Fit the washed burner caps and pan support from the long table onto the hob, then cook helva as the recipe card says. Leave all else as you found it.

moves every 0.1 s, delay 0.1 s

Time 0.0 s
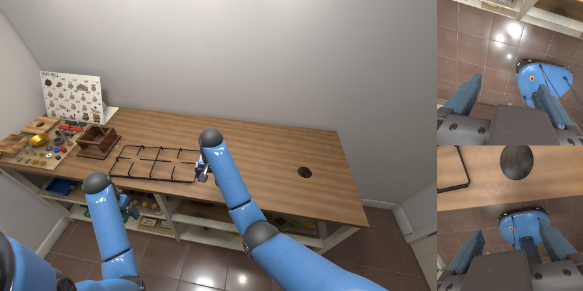C547 R494667357500600500599500489094e528634289 L407688330500600500599500489094e441655262 E506547

hold
B502496501
B506487504
B513475509
B519464512
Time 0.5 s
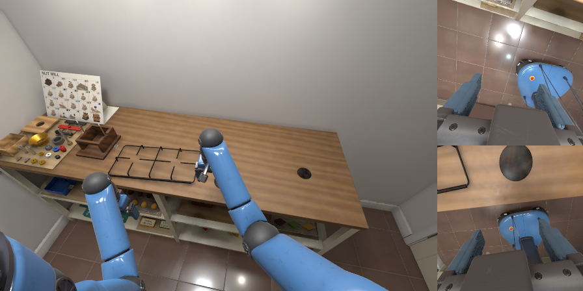C547 R495667357501600501599499489094e531634290 L408688330501600501599500489094e444655263 E506547

B524455515
B527449517
B528446518
R500500500 L500500500 B527447517
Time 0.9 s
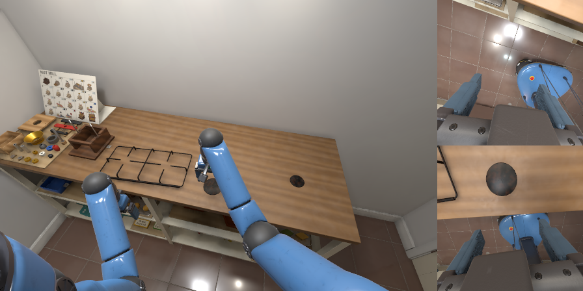C547 R494667357500600500599500489094e527634289 L407688330500600500599500489094e440655261 E506547

B525452517
B522458515
B518467512
B512477508
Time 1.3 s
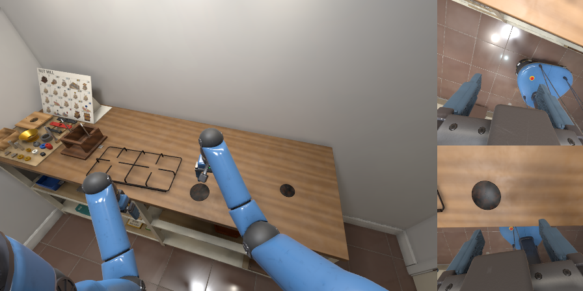C547 R494667357500600500599500489094e527634289 L406688330499600500599501489094e440655261 E506547

B506489504
hold
hold
hold
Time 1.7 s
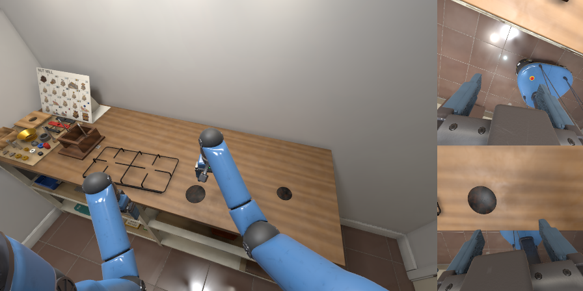C547 R494667357500600500599500489094e528634289 L407688330500600500599500489094e441655262 E506547

hold
hold
hold
hold
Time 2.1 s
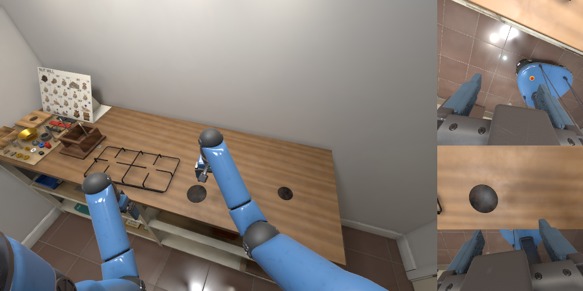C547 R494667357500600500599500489094e528634289 L407688330500600500599500489094e441655262 E506547

hold
hold
R520506502500501500500 L515502507500501500500
R543513505 L532503516
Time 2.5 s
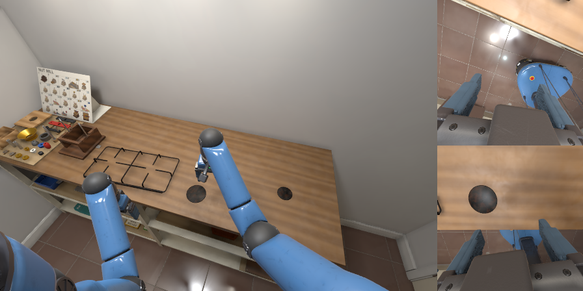C547 R501669358500600500599500488094e531635289 L412689332500600500599500488094e443655262 E506547

R553517506500501500500 L539504520500502500500
R553516506500502500500 L540503520500502500500
R551516506500502500500 L538504519500502500500
R548515506500502500500 L536504518
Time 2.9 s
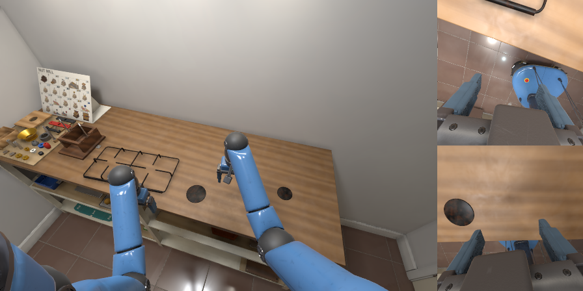C547 R520676360499600500599501486094e540640286 L426690339499600500599501486094e443654265 E506547

R547515505 L535504518500501499500
R549515505500501499500 L536504519500502499500
R550516506500502499500 L537504519
R551516506 L538504519500502500500
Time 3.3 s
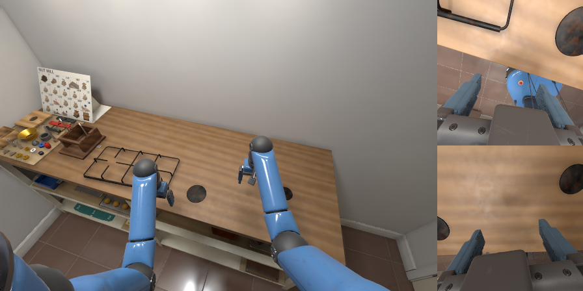C547 R542682363500600500599500484094e550642285 L443692348500600500599500484094e447653271 E506547

R550515506500502500500 L538504519500502500500
R549515506 L537503519501502499500
R549515506501502499500 L536503519501502499500
R549515505 L536504519500502499500
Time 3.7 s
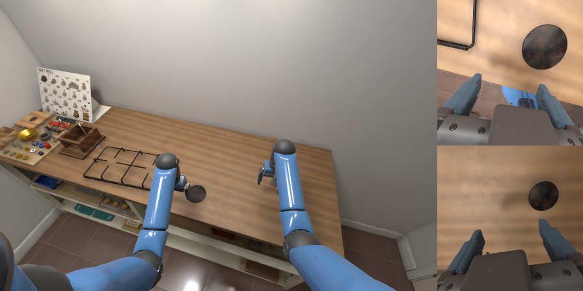C547 R564690365500600500598500481094e558641286 L459694356500600500598500481094e451651278 E506547

R549515505500501499500 L536504519
R546514506500502500500 L534503517500502500500
R529508504 L522502511
R510502501
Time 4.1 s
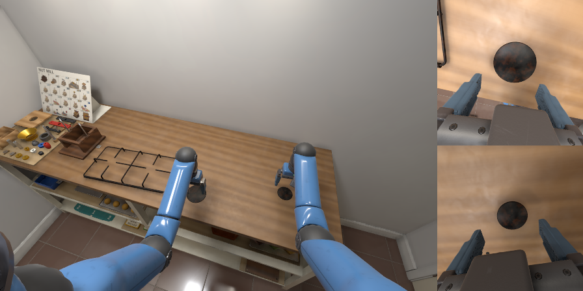C547 R582695367499600500598501479094e565638289 L472696363499600499598501478094e455647285 E506547

hold
hold
hold
hold
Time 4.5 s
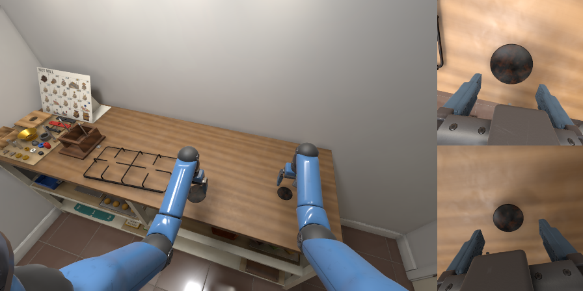C547 R583695367500600500598500479094e566639289 L473695363500600500598500478094e456647286 E506547

R499509499 L500513496
R498518498 L499526491
R497521498 L498529489
R497519498 L498526491
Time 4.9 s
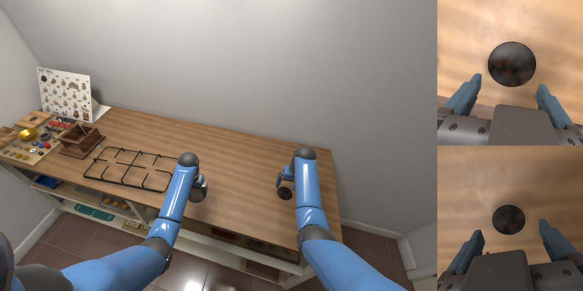C547 R581702366500600500598500479094e565639288 L472704360500600500598500478094e455649282 E506547

R497517498 L499520495
R498516498 L500515498
R499513499 L501508503
R500510499 L501503506
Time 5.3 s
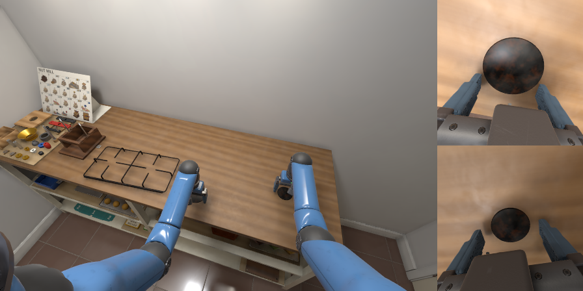C547 R581709366500600500598500479094e565639288 L472711360500600500598500478094e455649282 E506547

R500508500 L501501506
R500507500 L501501504
R500503500 L500501502
hold
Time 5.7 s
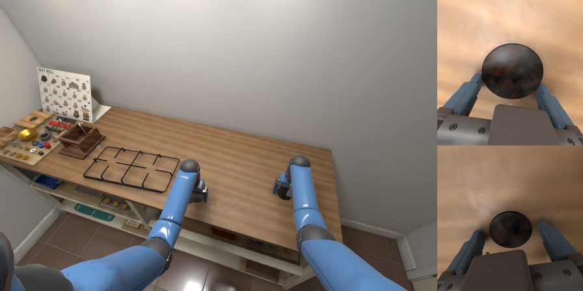C547 R580712366500600500598500479094e565639289 L472712361500600500598500478094e455649284 E506547

R500500500 L500500501
hold
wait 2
R500500500500500500460 L500500500500499500493
R500500500500500500460
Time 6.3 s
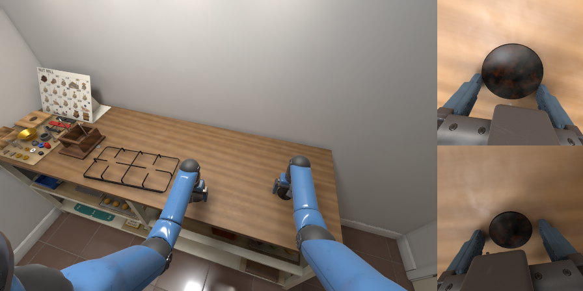C547 R581712366500600500598500479094e565639289 L472712362500600500598500478094e455648284 E506547

R500499500500500500460
L500500500500500500504
L500500500500500500504
R500500500500500500460
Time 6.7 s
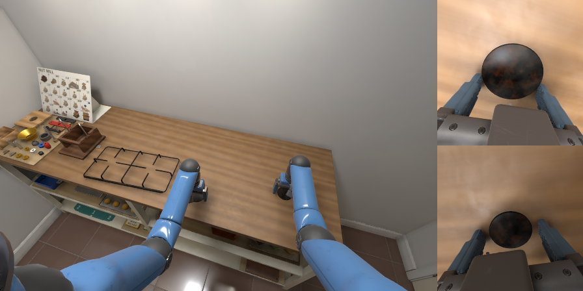C547 R581712366500600500598500479077e565639289 L472712362500600500598500479093e455648284 E506547

R500500500500500500460
R500500500500500500490
R500500500500500500490
R500500500500500500490
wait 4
R500495500 L500495500500500500490
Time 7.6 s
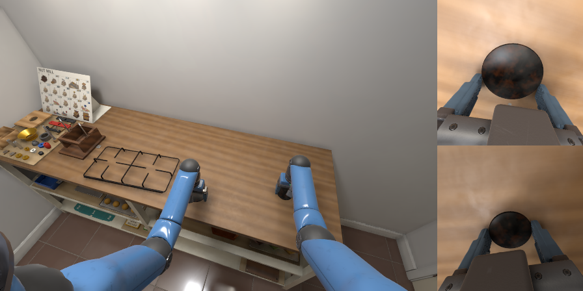C547 R581712366500600500598500479070e565639289 L472712362500600500598500479093e455648284 E506547

R500488500 L500489499
R500480499 L500482500
R500473499 L500476499
R499467497501500499500 L499470499501500500500
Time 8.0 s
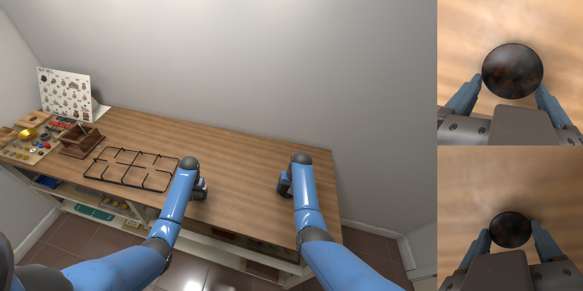C547 R581703366500600500598500479070e565640287 L472705361500600500598500479092e455649283 E506547

R498464495503499499500 L498466498503500499500
R495462491506499499500 L496463497506499499500
R493461487510499499500 L494461495509499499500
R491460482513498498500 L491459493512499498500
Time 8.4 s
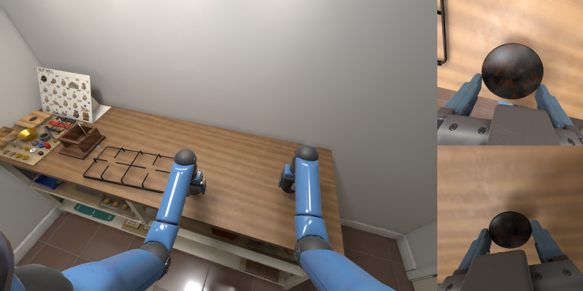C547 R579687362502599510598500480070e563645279 L471689360501600509598500480092e454650279 E506547

R490459479514498498500 L489458492514498497500
R490459479515498498500 L489458492515497497500
R490459480515498497500 L489458493516498498500
R490460480515498497500 L489457493516498498500
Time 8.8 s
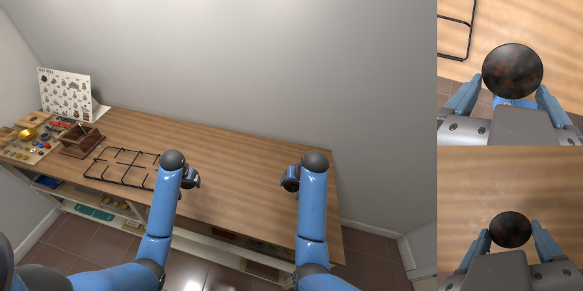C547 R575669354505595532599500483070e560651265 L466670357505595531599500483092e451653270 E506547

R490459480515498498500 L489457493516498498500
R490459480515498498500 L489457492515497498500
R490459480515498497500 L489456492515497497500
R490458480515498497500 L489456492516498497500
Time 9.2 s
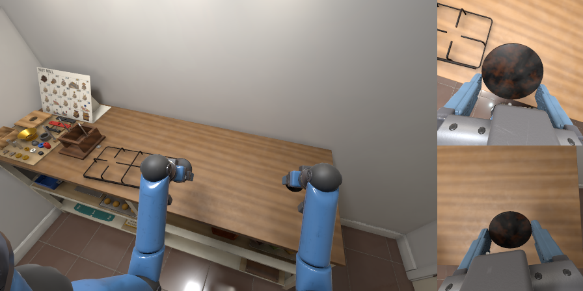C547 R570651344507584553599500486070e557654254 L461651354507585553599500487092e450655264 E506547

R490460481514498498500 L490459492515498498500
R494476488509498499500 L494475495509499499500
L498492499
R500500501 L500500501501500500500
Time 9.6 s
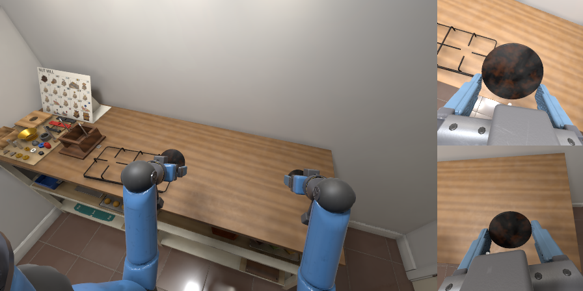C547 R567640339508576565599499489070e557655249 L458639352508576565599500488092e449655262 E506547

hold
hold
R500499500 L500499500
R500494499e500495500 L500494499e500495501
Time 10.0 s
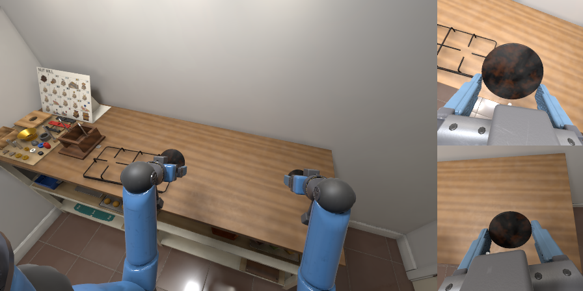C547 R567640339508576564599500489070e556655249 L458640352508576565599500489092e449655261 E506547

R500486499e500487499 L500486499e500487501
R500479500e500481501 L500479500e500481502
R500476500e500479504 L500475500e500479504
R500475500e500479504 L500475500e500479505
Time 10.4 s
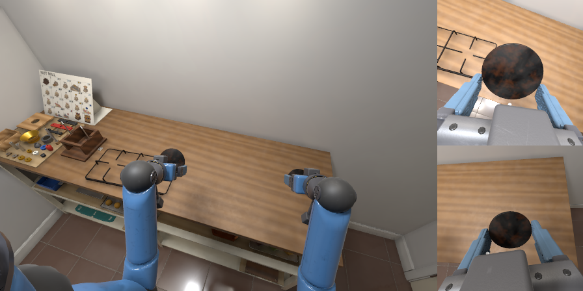C547 R567639339508576564599500489070e557655250 L458638352508576565599500489092e449655262 E506547

R500478500e500480501 L500478499e500479501
R500482500e500480496 L500482499e500480497
R500488499e499483492 L500488499e499482493
hold
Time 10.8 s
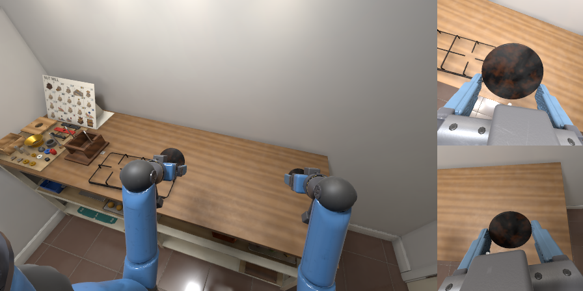C547 R567640339508576564599500489070e556655249 L458639352508576565599500489092e449655261 E506547

hold
hold
hold
hold
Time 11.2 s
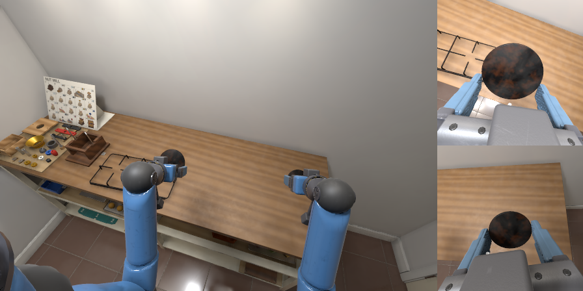C547 R567640339508576564599500489070e556655249 L458640352508576565599500489092e449655260 E506547

B500500499
B500499497
B500499493
L500499500 B500498489
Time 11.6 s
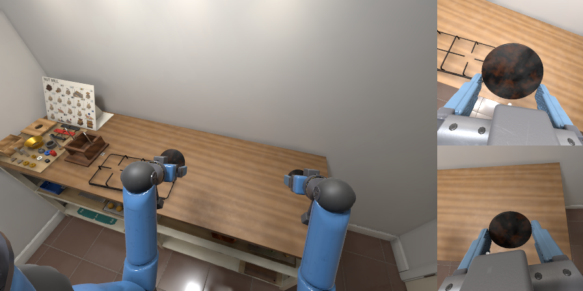C547 R567640339508576564599499489070e557655249 L458640352508576565599500489092e449655261 E506547

B499498485
B499497482
B499497478
B499496474
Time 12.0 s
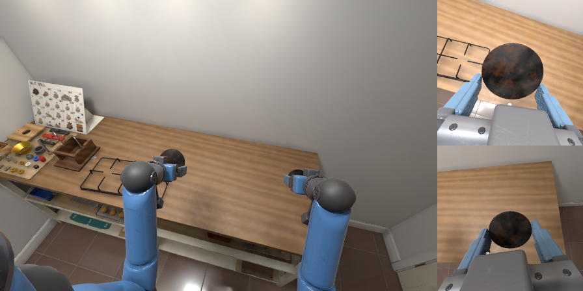C547 R567640339508576564599500489070e556655249 L458640352508576565599500489092e449655260 E506547

B498495470
B498495466
B498494462
B498494459
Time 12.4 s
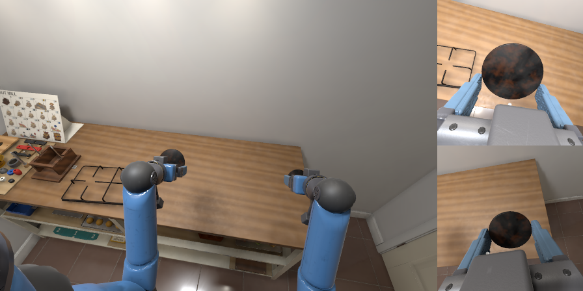C547 R567640339508576564599499489070e556655250 L458640352508576565599500489092e448655260 E506547

B498493456
B498493453
B498492449
B497492446
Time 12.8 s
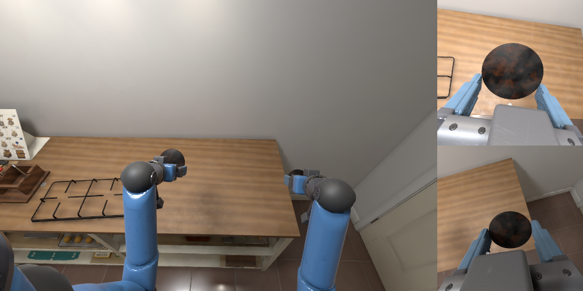C547 R567640339508576564599499489070e557655249 L458640352508576565599500489092e449655260 E506547

B497492443
B497491440
B497491437
B496490435
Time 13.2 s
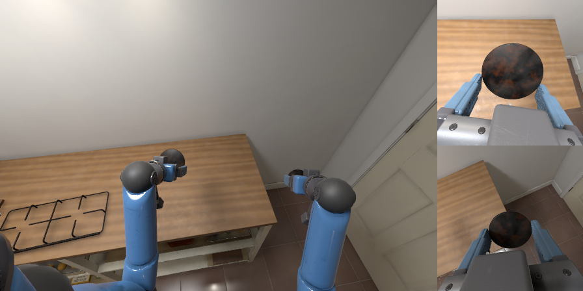C547 R567640339508576564599500489070e557655249 L458640352508576565599500489092e449655261 E506547

B496490432
B497489430
B497489427
B496489425
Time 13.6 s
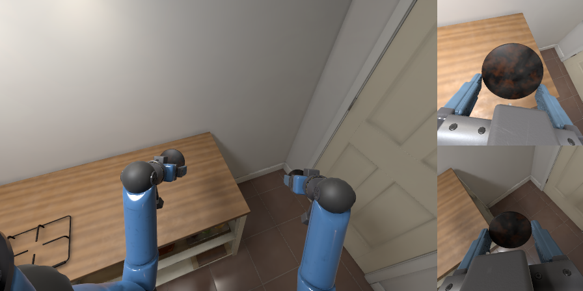C547 R567640339507576564599500489070e557655249 L458640352508576565599500489092e449655261 E506547

B495489423
B496489422
B496488420
B496488419
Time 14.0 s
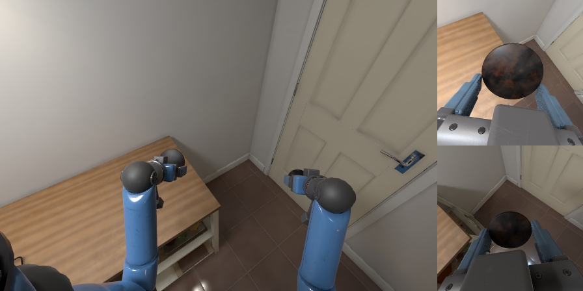C547 R567640339508576564599500489070e555655251 L458640352508576565599500489092e447655259 E506547

B495488418
B495488417
B495487415
B496487414
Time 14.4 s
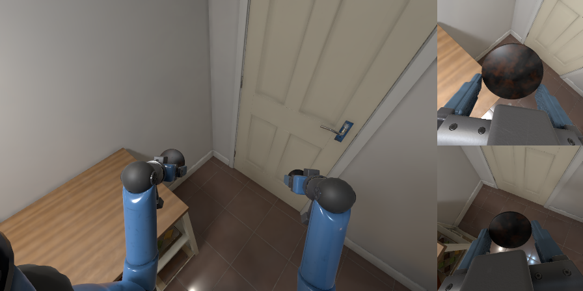C547 R567640339507576564599500489070e556655248 L458640352508576565599500489092e449655260 E506547

B496487414
B495487414
B495487414
B495488414
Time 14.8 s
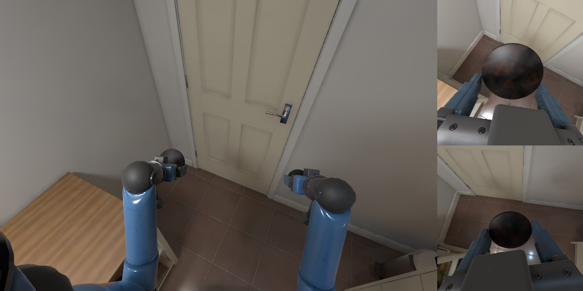C547 R567640339507576564599500489070e556655248 L458640352508576565599500489092e449655260 E506547

B495488413
B495487414
B496487415
B496487415
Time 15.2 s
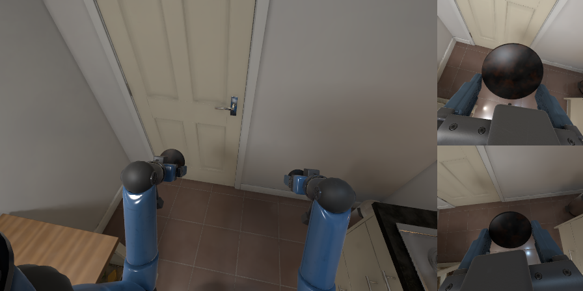C547 R567640339507576564599500489070e555655251 L458640352508576565599500489092e447655259 E506547

B496488416
L500499499 B495488418
B495488419
B496488420
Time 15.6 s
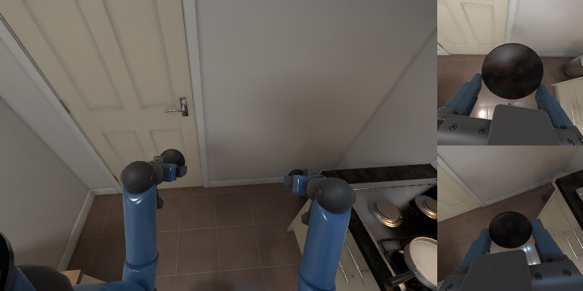C547 R567640339507576564599500489070e556655248 L458640351508576565599500489092e449655260 E506547

B496488421
B496489423
B496489426
B496489428
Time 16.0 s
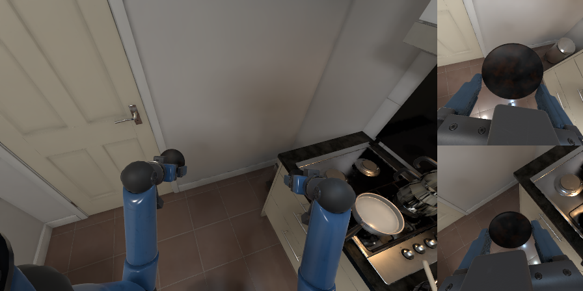C547 R567640339507576564599500489070e555655250 L458640352508576565599500489092e447655259 E506547

B496489430
B497490432
B497491434
B497491437
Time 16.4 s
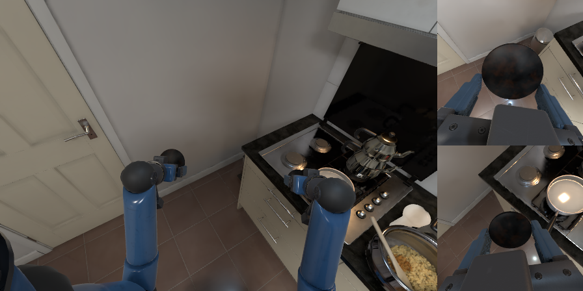C547 R567640339507576564599500489070e556655249 L458640352508576565599500489092e449655261 E506547

B497491440
B497491443
B497492446
B497492449
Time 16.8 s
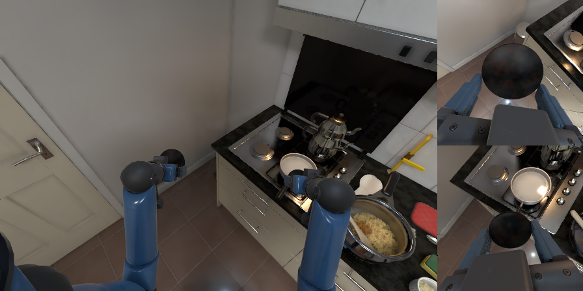C547 R567640339507576564599500489070e556655249 L458640352508576565599500489092e449655260 E506547

B498493453
B498494456
B498494459
B498494463
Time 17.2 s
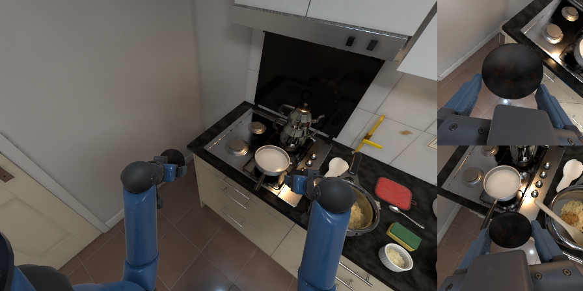C547 R567640339507576564599500489070e556655249 L458640352508576565599500489092e449655261 E506547

B499495467
B499496470
B499496474
B499496478
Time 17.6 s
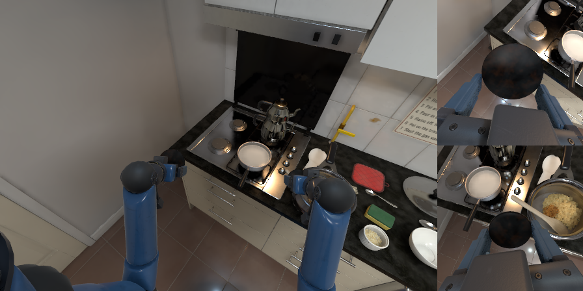C547 R567640339507576564599500489070e556655249 L458640352508576565599500489092e449655261 E506547

B499497481
B499498485
B499499489
B500499494
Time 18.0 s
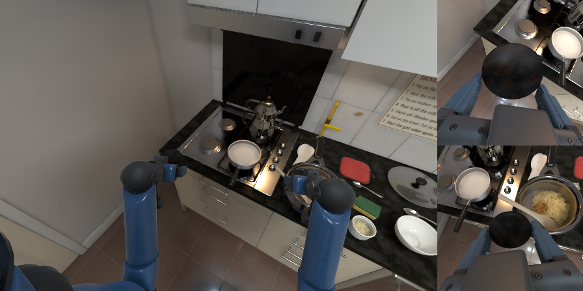C547 R567640339507576564599500489070e556655249 L458640352508576565599500489092e448655261 E506547

hold
hold
hold
hold
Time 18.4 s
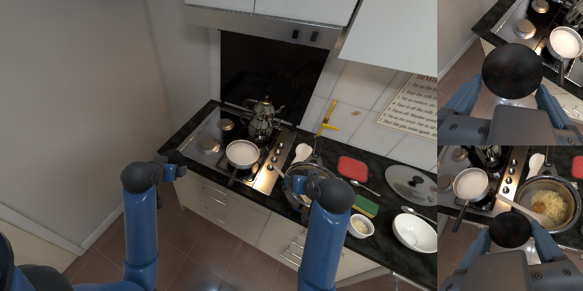C547 R567640339508576564599500489070e556655249 L458640352508576565599500489092e449655260 E506547

hold
E499500
E490504
E478510
E473512
E480509
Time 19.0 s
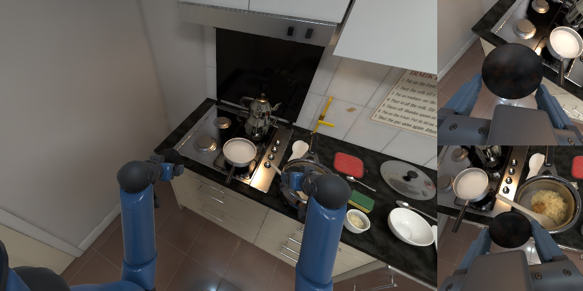C549 R561639343504576565600500494070e555655252 L452639350504576565600500494092e447655258 E503549

hold
hold
hold
hold
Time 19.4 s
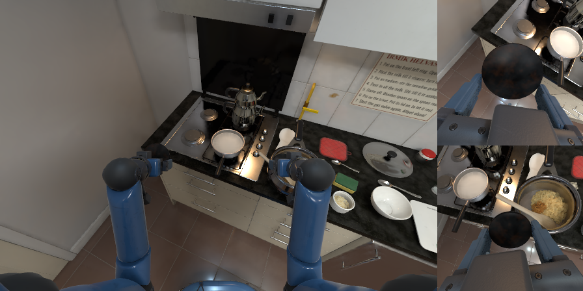C550 R555639346501576565600500499070e554654255 L446639347501576565600500499092e446654256 E500550

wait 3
B502502500
B506505501
B510507502
B513510502
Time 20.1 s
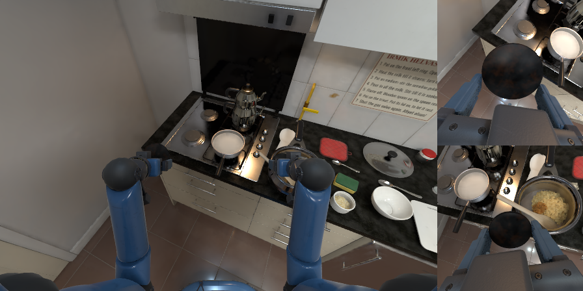C550 R555639347501576565600500499070e554654255 L445638347501575566600500499092e446654256 E500550

B517513503
B520516503
B523517504
B525519504
